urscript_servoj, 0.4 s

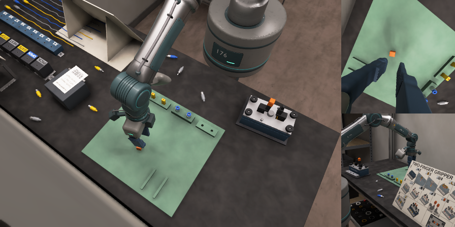R joints 5 53 67 1 59 -110, 723 -59 88, 0 2 -100, -97 -24 0, 27. Torso joints 220. Base. Camera 948 195 810, -41 -27 -87, -53 85 -1
servoj([0.0905, 0.9313, 1.1749, 0.0208, 1.0345, -1.9127])
rq_move(178)
set_torso([0.220])
set_base([0.000, 0.000, 0.0000])

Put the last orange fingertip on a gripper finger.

servoj([0.1089, 1.0290, 1.0755, 0.0026, 1.0364, -2.0590])
